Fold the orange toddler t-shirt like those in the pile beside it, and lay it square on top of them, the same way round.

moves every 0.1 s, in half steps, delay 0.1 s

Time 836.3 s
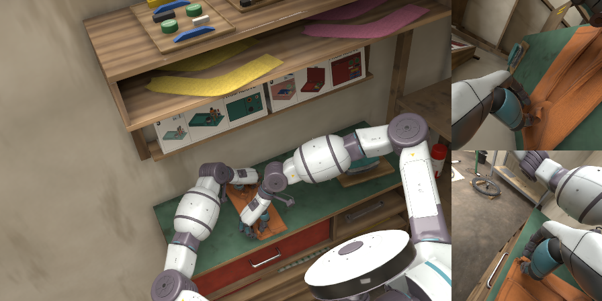C542 R486829500506599509409509460014t522541653i530575654m506576654e611734505 L477827558497590544404509474023t521464653i530421655m506420654e420801427

R511500505501500497500 L516502506500498490500
R513502505502500496500i500501500 L517502507502496489500
R515500507 L519500506500496490500
R515500507502500496500 L519500506500496490500
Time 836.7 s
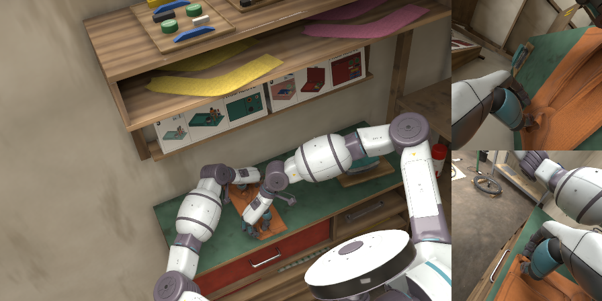C542 R489829501509599510409512460014t522541653i530576654m506576654e612733505 L481827559503590544406517471023t521464653i530421655m506420654e421805427

R515500507 L520500508502496492500
R513502505501500497500 L523502509502496492500
R515502507501500497500 L523500509
R516502509501500497500 L521502510499498496500
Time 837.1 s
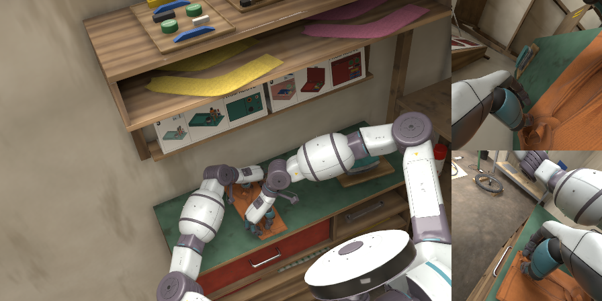C542 R491829502511599510409514460014t522541653i530576654m506576654e614732505 L486827561506589545408522469023t521464653i530421655m506420654e423807428

R517500507501500497500 L521500510501498497500
R516502506t500497500i500502500m500502500e514506500 L523500509501498497500e507496507
R515502507502500499500e517514503 L523500509
R515502507e518520505 L520500508499498498500
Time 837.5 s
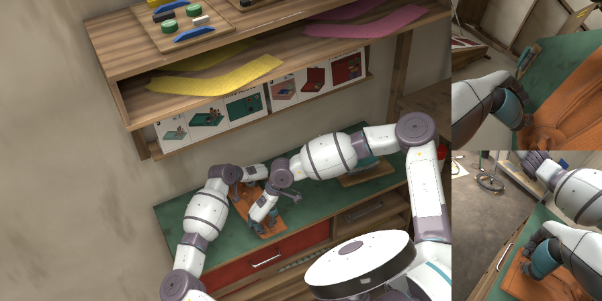C542 R495830504512599511409516460016t522540653i530577654m506577654e616733504 L490827563508589545409524468023t521464653i530421655m506420654e425807430

R515500507501500497500 L520502508
R513500505 L517500507501498497500
R512502504 L516500506
R511502505 L515500504
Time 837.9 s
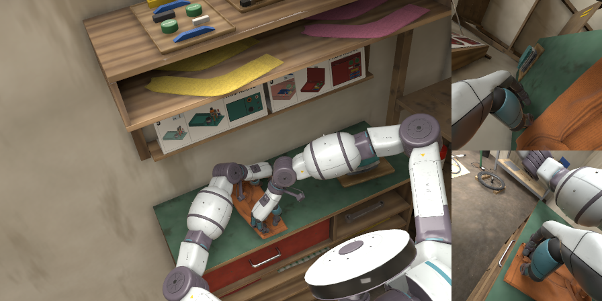C542 R498830505513598511410517461019t521539653i530578654m506578654e619735505 L494828564508589544409525466023t521463653i530421655m506420654e427807432

R507500503 L511500505
hold
R500500500502500499500
hold
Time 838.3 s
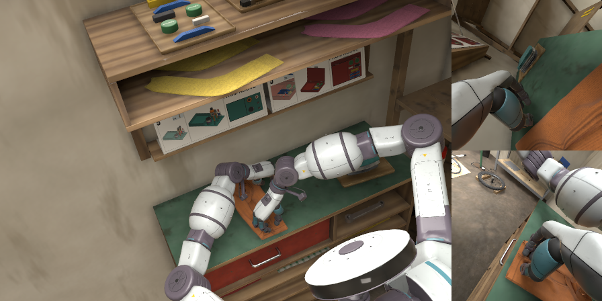C542 R499830506514598512410517461019t521539653i530578654m506578654e621735505 L496828565508589545409525466023t521463653i530421655m506420654e428807433

hold
R500492500498500501500 L500488500498498501500
R503484501498500504500 L500476500498498504500
R506480501497500507500 L501468497
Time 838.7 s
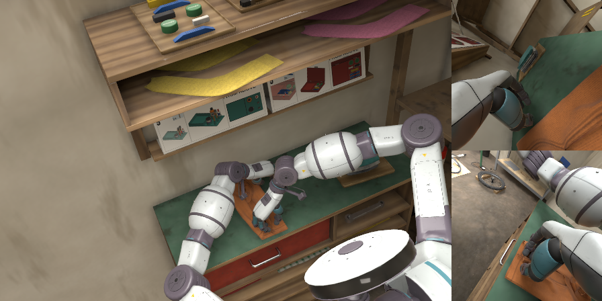C542 R499828506513599511410516461019t521539653i530578654m506578654e622735504 L496825565507590544409524465023t521463653i530421655m506420654e428805434

R507480503497500507500 L501470497498500504500
R507480503496500505500 L498470497497498507500
R507480503498500504500 L495472496497498507500
R508480504499500506500 L486476490496498505500
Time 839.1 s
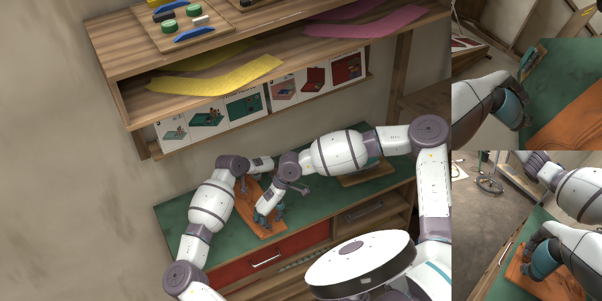C542 R500824506509599509409512460019t521539653i530578654m506578654e626736504 L496820564503590543409520464023t521463653i530421655m506420654e428801434

R511480505497500507500 L477478484495498503500e483472493
R515480507497500507500 L462480473493498505500
R517478507499500506500 L446480464493498505500
R517480507501500504500 L434482453492498503500
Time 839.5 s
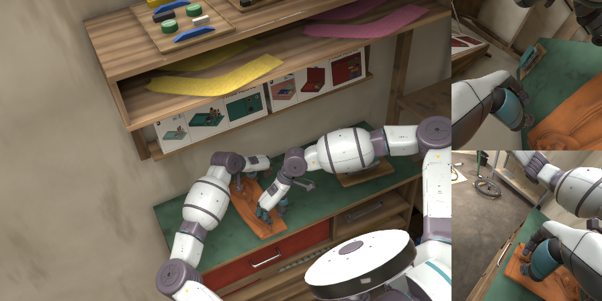C542 R503820507504600508409507460019t521539653i530578654m506578654e631738503 L489815560500592540409516462023t521463653i530421655m506420654e424796432

R517482507501500504500 L428486448491500504500
R515486507498500504500 L426490449491500504500e459486458
R515488507 L433494452489498502500e462486458
R513492505499500503500 L439498454489498502500e468490461
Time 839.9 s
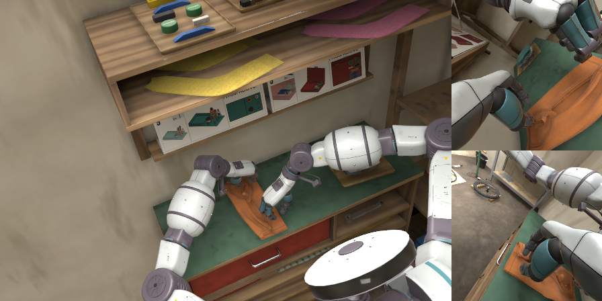C542 R506816509501600508408504460019t521539653i530578654m506578654e637739502 L474812549497594534409511461023t521463653i530421655m506420654e415794424

R511494505 L446498457491500501500e472494463
R509496506499500503500 L452498458491502501500e474494467
R509498506 L454500459491502501500e477492470
R508498504 L457500459491500501500
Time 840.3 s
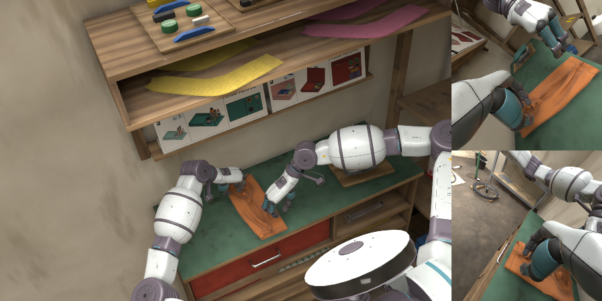C542 R508815510499600508408502460019t521538653i530578654m506578654e641740501 L462812539496596528409508460023t521463653i530421655m506420654e408792415

R507498503498500501500 L460500460491500501500
R505498504 L464500462491500501500
R505500504 L469500466494500502500
R504500502 L473500468494500502500
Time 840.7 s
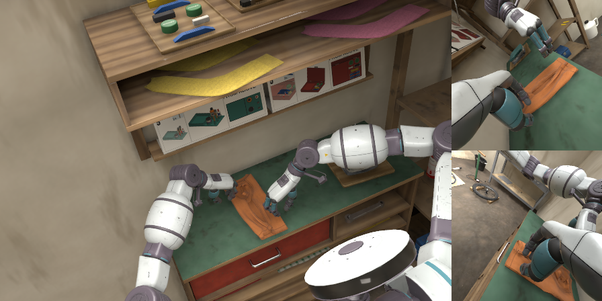C542 R510814511498600507408501460019t521538653i530578654m506578654e643741500 L454812530495597523409505460023t521463653i530421655m506420654e404791409

R504500502498500501500 L476500473
L484500484497500499500
hold
hold
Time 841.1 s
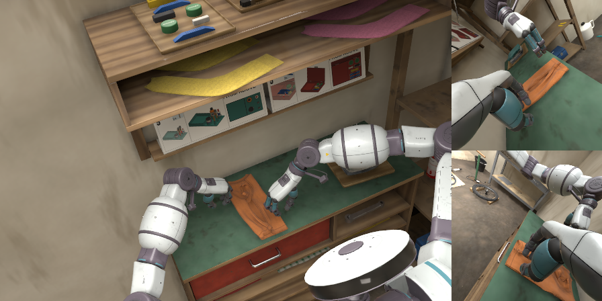C542 R510814511497600506408500460019t521538653i530578654m506578654e643742500 L450812525495598521409504460023t521463653i530421655m506420654e401791404

hold
hold
L506502491499498498500
L512504482498496497500
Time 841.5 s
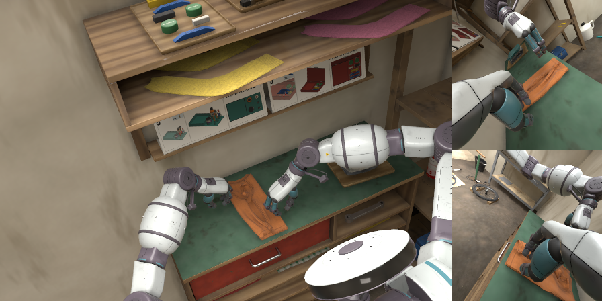C542 R510815511497600506408500460019t521538653i530578654m506578654e643742500 L450812525495598521409504460023t521463653i530421655m506420654e401791404

L515504475497492495500e487500475
L517504471497490495500
L520506469498492494500
L522508468497490492500
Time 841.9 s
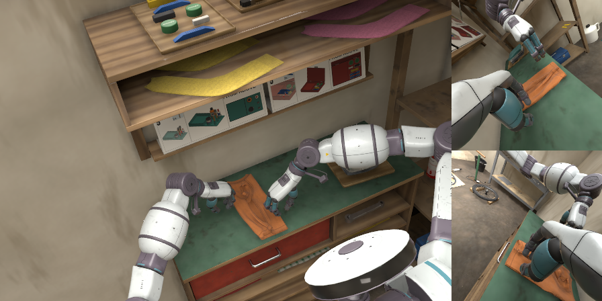C542 R510814511497600506408500460019t521538653i530578654m506578654e643742500 L454813519497598518411506454023t521463653i530421655m506420654e399792400

L522506465497488492500
L523506462497488492500
L524508461497490492500
L524508461496490491500e487502467
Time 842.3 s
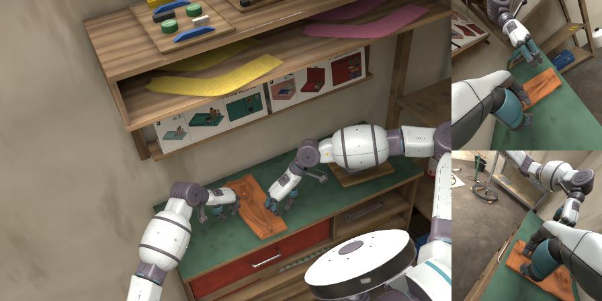C542 R510815511497600506408500460019t521538653i530578654m506578654e643742500 L459815511501599516417510446023t521463653i530421655m506420654e396795391

L524508461496488491500
L524508461497488492500
L524508464497490492500
L521508466495490493500
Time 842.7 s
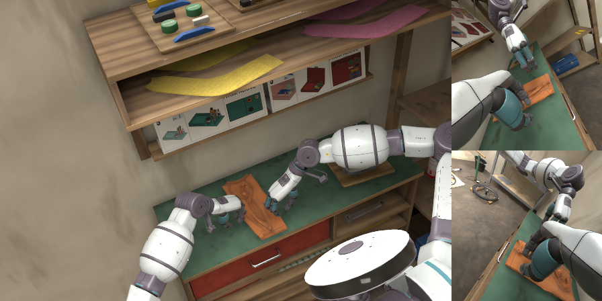C542 R510815511497600506408500460019t521538653i530578654m506578654e643742500 L464816503505599514422513439023t521463653i530421655m506420654e393795385

L520506469495490493500
L520506472498490494500
L515506475498492494500
L512504479497494495500
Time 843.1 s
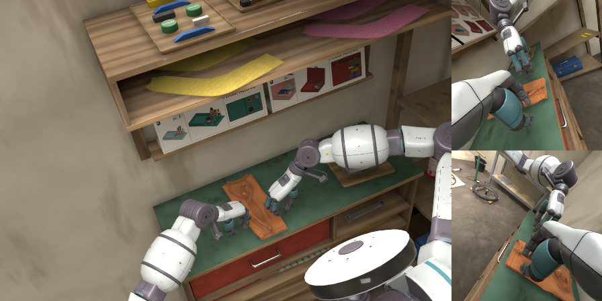C542 R510815511497600506408500460019t521538653i530578654m506578654e643742500 L468818497508599513427515433023t521463653i530421655m506420654e392796380

L508502487
hold
hold
hold
R488498521504502502500t500502500i500498500m500498500 L501500502
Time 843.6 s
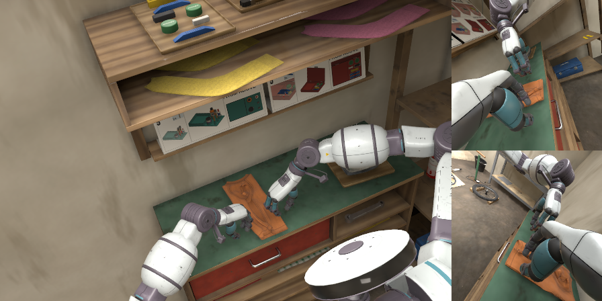C542 R510815511497600506408500460019t521538653i530578654m506578654e643742500 L470818494510599512429515432023t521463653i530421655m506420654e391797377

R478496542505504504500i500499500m500499500 L505500504498498501500
R471496554506506505500t501512497i500493498m500496499 L506502505497496502500
R468498556508506504500t500501500i500499500m500499500 L507502507e502488513
R465498558509506506500t500503500i500498500m500499500e470494509 L512500506497498502500
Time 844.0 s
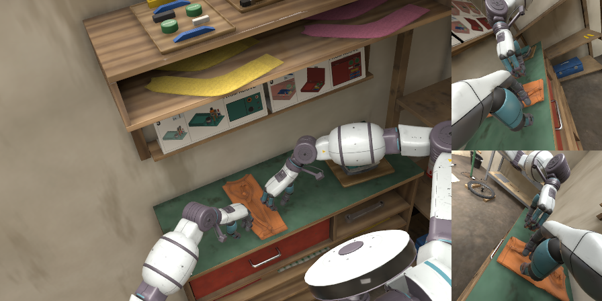C542 R506814518495599509407499462014t522542652i530576654m506576654e640743502 L471818495509599511430514430023t521463653i530421655m506420654e392796379

R462496561509508506500t501510497i500493498m500496498 L515500507497496502500
R459498560509508506500t500497502i500500501m500500501 L518500512497496502500
R458500558511508505500t500503500i500498500m500498500 L519502514497496502500
R457500557511510505500t499491503i500505502m500502502 L520502515497496502500
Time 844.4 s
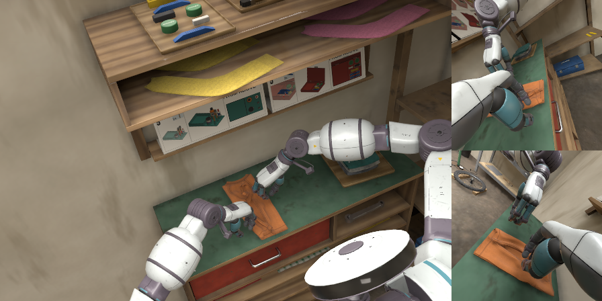C542 R498813532492599515406497467001t522549651i530570653m506573653e632742504 L474818497507599508431511428023t521463653i530421655m506420654e392794383

R455498555511510505500 L523504516497496502500
R450502551512510504500 L529504517495494503500
R441506548513512501500t500498500m500501500 L536504524495494503500
R433512544512512499500 L540506530498496504500
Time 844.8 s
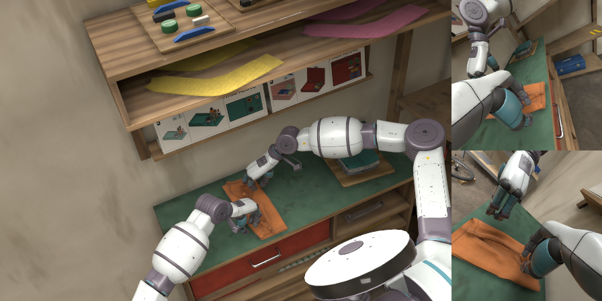C542 R486814545491597524403497475013t521541654i530575655m506575655e619741507 L480819501504600505434506425023t521463653i530421655m506420654e396794392

R428516540509512499500 L545508534498496504500
R428520533509512499500 L548510535497494502500e526496555
R432520528509510499500 L545512534497494502500e525494551
R444522521508508497500 L537510528
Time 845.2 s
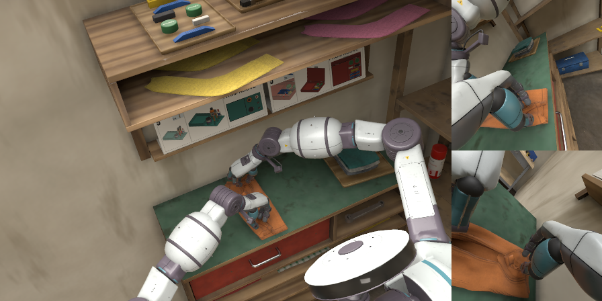C542 R471817554495595530401500483014t521541653i530575655m506575655e601740508 L489821508502600502437503423023t521463653i530421655m506420654e402793404

R457520515506506498500 L530512518501498502500
R471520510504504499500 L521514512500498500500
R483522507 L515514507
R489522505 L509516506
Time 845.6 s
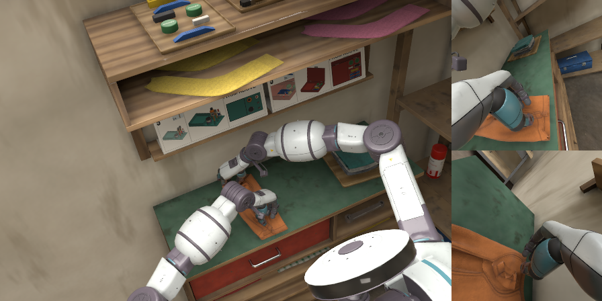C542 R463821557498594533401502487014t521541653i530575655m506575655e593740508 L495824512501600501438502422023t521463653i530421655m506420654e404794409

R493522505 L507518503
R495520503 L503518501
R497518499 L503516501
R499512498
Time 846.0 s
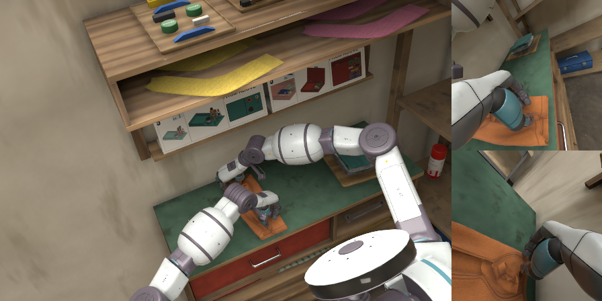C542 R461826558498594533401502487014t521541653i530575655m506575655e590743508 L496827513501600501438502422023t521463653i530421655m506420654e405796409

hold
L500500500
hold
hold
R502504499 L499504498
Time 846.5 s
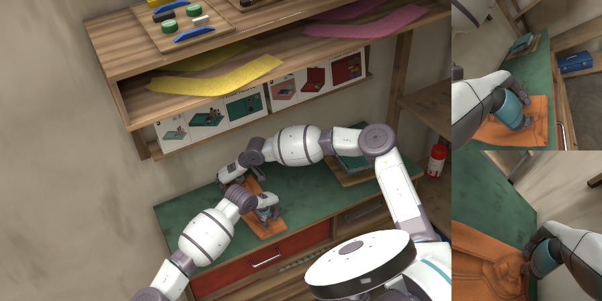C542 R461827558497594533401502487014t521541653i530575655m506575655e590743509 L496828513501600501438502422023t521463653i530421655m506420654e405797409

R502508496 L497508499
R504512492 L497512499
R503512491 L496512498
R504510492e499492498 L496512498
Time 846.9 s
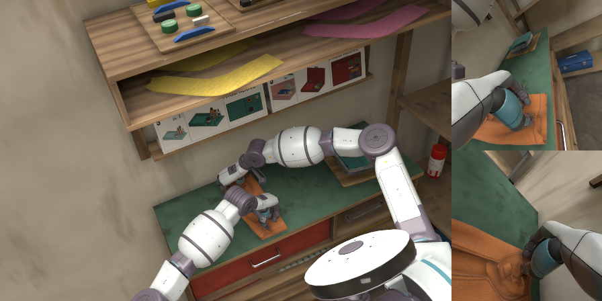C542 R462830557497594533401502487014t521541653i530575655m506575655e591743509 L496831512501600501438502422023t521463653i530421655m506420654e405798408

R503508493 L497510499
R501504494
hold
hold
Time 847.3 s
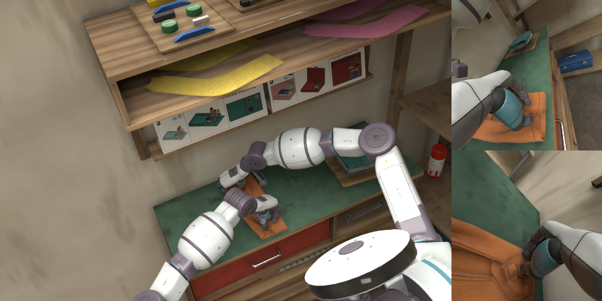C542 R462831555497594533401502487014t521541653i530575655m506575655e591742508 L496832512501600501438502422022t521463653i530421655m506420654e405798408

Lm500501500
Rt500498500i500501500m500501500 Lt500503500i500497500m500498500
R503500501t500495500i500505500m500505500 L498502497t500507500i500493500m500494500
R506500501t500492500i500508500m500508500 L497502495t500512500i500488500m500489500
R506500501t500489500i500511500m500511500 L497502495t500516500i500485500m500485500
R506500501t500488500i500511500m500511500 L497502495t500519500i500483500m500483500
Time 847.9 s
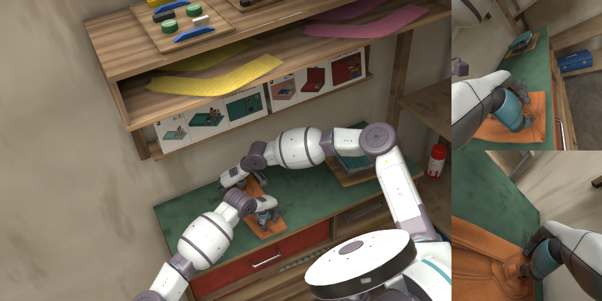C542 R463831556497594533401502487022t521537653i530579655m506579655e591742508 L495832512501600501438502422032t521468653i530415654m506415654e405798407

R507500503t500488500i500512500m500511500 L494502495t500518499i499485499m500485499
R507500503t500488500i500511500m500511500 L494502495m500490499
R506500501t500488500i500511500m500511500 L497502495t500508500
R504500499t500488500i500511500m500512500 L497502495t501490500i500504500m500501500
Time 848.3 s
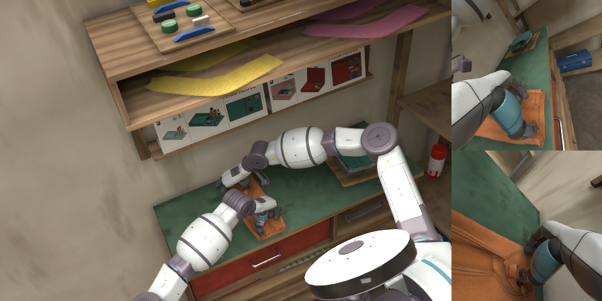C542 R464831556497594533401502487050t521523653i530593655m506593655e593742508 L494832511501600501438502422069t521486652i529397654m506397654e404799406

R504500499t500488500i500512500m500512500 L494502495t502474498i500515500m500508500
R506500501t500489500i500512500m500511500 L494502495t503462494i500523498m500513499
R507502500t500489500i500511500m500511500 L497502495t503465492i500522497m500512498
R507502500t500489500i500511500m500511500 L498500497t501480495i500515498m500511499
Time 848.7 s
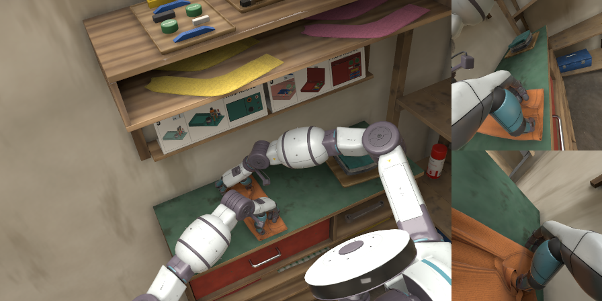C542 R466831556497594533401502487078t521509653i530608655m506608655e594742508 L493832509501600501438502422040t523466651i529409653m506403653e403799405

R507500503t500490500i500509500m500509500 L499500498t500496500i500505500m500507500
R507498503 Lt498508504i501498501m500504501
R506500501 Lt498510505i501496502m500502501
R506500501 Lt499509504
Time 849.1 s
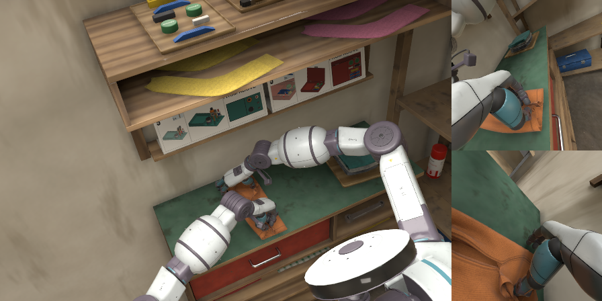C542 R467831556497594533401502487102t521497653i530620655m506619655e595742508 L493832509501600501438502422012t523450648i529422652m506413653e403799404

R507500500 Lt499507503i500497502m500501501
R507500500 Lm500502501
R506500501 Lt500504501
R506500501
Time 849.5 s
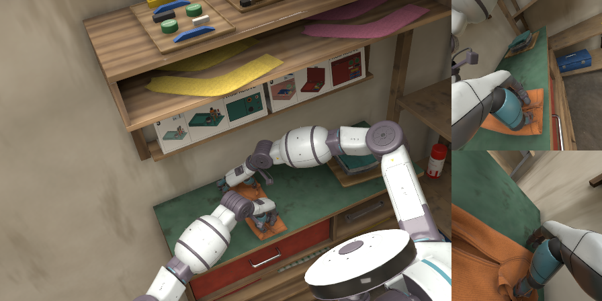C542 R468831556497594533401502487103t521496653i530620655m506620655e596742508 L493832509501600501438502422023t522459652i530418654m506414654e403799404

R506500501
R506500501 Lt500502501
R506500501 Lt500502501
R507500500 Li500499500
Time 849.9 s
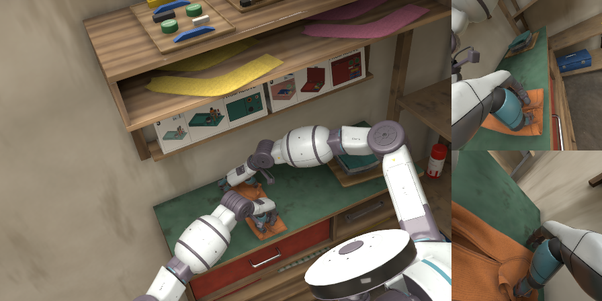C542 R470831557497594533401502487103t521496653i530620655m506620655e598742508 L493832509501600501438502422024t522460652i530418654m506415654e403799404

R507500500
R507500503
R507502503 L499502498t500502500
R506502501
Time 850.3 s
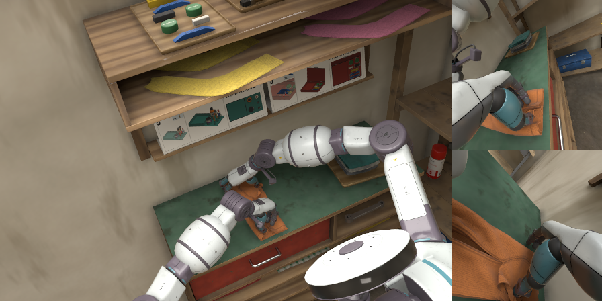C542 R471830557497594533401502487103t521496653i530620655m506620655e599741508 L493832509501600501438502422024t522461653i530418654m506415654e403799404

R506500501
R506498501
R506500501 Lt500502501
R506500501
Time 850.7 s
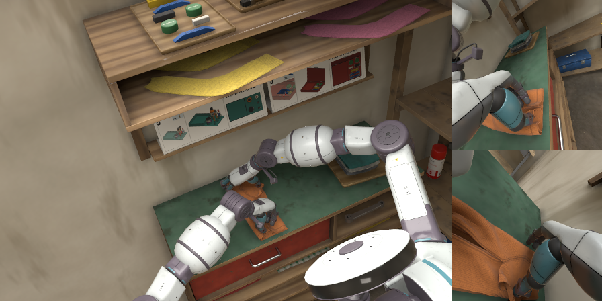C542 R472830557497594533401502487103t521496653i530620655m506620655e600741508 L493832509501600501438502422025t522461652i530417654m506415654e403799404

R506500501
hold
hold
hold
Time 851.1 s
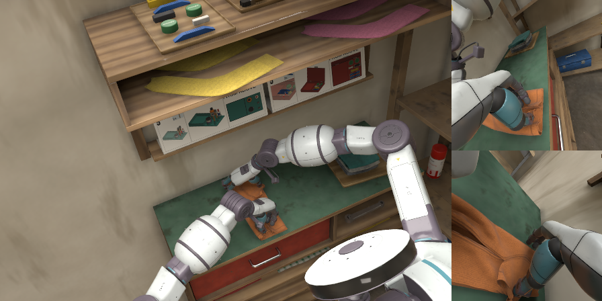C542 R474830557497594533401502487103t521496653i530620655m506620655e601741508 L493832509501600501438502422025t522461653i530417654m506415654e403799404

hold
R500494500 L500496500
R500484500 L500490500t500504500m500501500
R500478500 L500484500t500504500i500501500m500502500e498486504
R500478500 L500482500t500504500
L500488500
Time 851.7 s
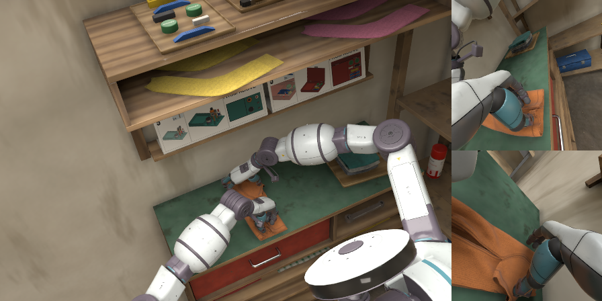C542 R473828557497594533401502487103t521496653i530620655m506620655e602740508 L493830509501600501438502422027t521464653i530417654m506416654e402797404

R500494500 Lm500501500
hold
hold
hold
R504496502497500499500t500501500i500499500m500499500 L497494499
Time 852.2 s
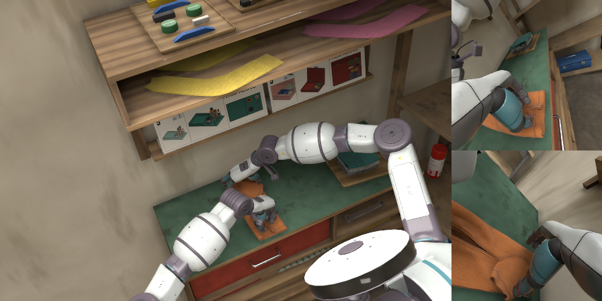C542 R473826557497594533401502487103t521496653i530620655m506620655e602740508 L493829509501600501438502422028t521466653i530418654m506418654e402796405

R507492503t500505500i500495500m500495500 L495490496
R508488502497502502500t500508500i500492500m500492500 L492486496
R510486500497502502500t500510500i500490500m500490500 L491486494
R511486502497502502500t500511500i500490500m500489500 L488484494
